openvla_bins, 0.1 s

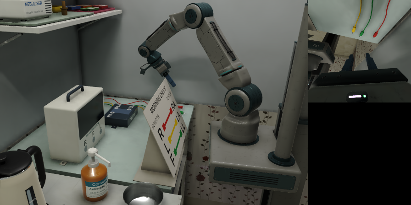R 96 -100 1490, 59 75 30, -11 -29 95, 38. Base. Camera 645, 2 -93 -38

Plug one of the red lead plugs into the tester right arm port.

132 139 144 134 137 130 87 128 128 128
